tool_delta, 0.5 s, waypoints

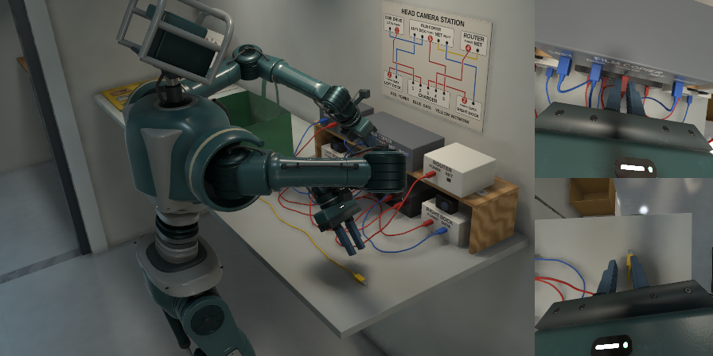R 145 844 1204, 39 82 -42, -73 0 -68, 24. L 240 735 1554, 50 82 29, 50 0 -87, 11. Base. Camera 933, -4 46 88, 100 9 0

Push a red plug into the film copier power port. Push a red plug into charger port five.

R500500500 L514499509500500499489
